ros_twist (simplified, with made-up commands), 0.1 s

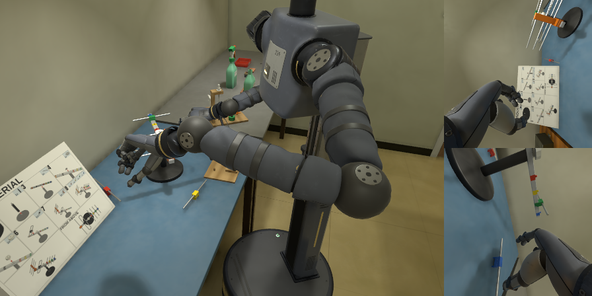R 324 -394 80, 25 -60 -76, 96 5 27, 85, tips 15 -5 125, 24 95 127, 6 97 125, -10 40 66, -21 39 59. L 565 252 338, 66 9 -74, -29 94 -15, 27, tips 15 -25 124, 24 -68 125, 6 -68 125, -10 -40 66, -22 -39 60. Camera 493 863 792, -20 -81 -55, -97 24 0

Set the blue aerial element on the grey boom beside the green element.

right_twist: {linear: {x: 0.002, y: -0.018, z: -0.001}, angular: {x: 0.47, y: -0.15, z: -0.47}}
right_gripper: {position: 0.070}
right_thumb: {thumb_x: 0.000, thumb_y: 0.025, thumb_z: -0.003}
right_index: {index_x: -0.004, index_y: -0.039, index_z: 0.005}
right_middle: {middle_x: 0.000, middle_y: -0.058, middle_z: 0.001}
right_ring: {ring_x: 0.000, ring_y: 0.000, ring_z: 0.000}
right_little: {little_x: 0.000, little_y: 0.000, little_z: 0.000}
left_twist: {linear: {x: 0.000, y: 0.000, z: 0.000}, angular: {x: 0.00, y: 0.00, z: 0.00}}
left_gripper: {position: 0.028}
left_thumb: {thumb_x: 0.000, thumb_y: 0.000, thumb_z: 0.000}
left_index: {index_x: 0.000, index_y: 0.000, index_z: 0.000}
left_middle: {middle_x: 0.000, middle_y: 0.000, middle_z: 0.000}
left_ring: {ring_x: 0.000, ring_y: 0.000, ring_z: 0.000}
left_little: {little_x: 0.000, little_y: 0.000, little_z: 0.000}
